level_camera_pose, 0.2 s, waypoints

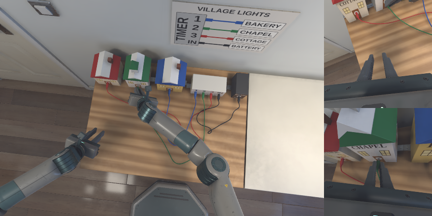R -142 1117 319, -27 76 59, 91 41 -11, 11. L -315 1054 99, 18 86 48, 93 0 -36, 28. Base. Camera 1166, -2 98 20, 100 2 0
R465779330473576559591541489011 L421764275518586548593500464028 B500500500

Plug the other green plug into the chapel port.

R465779332473575560591541490000
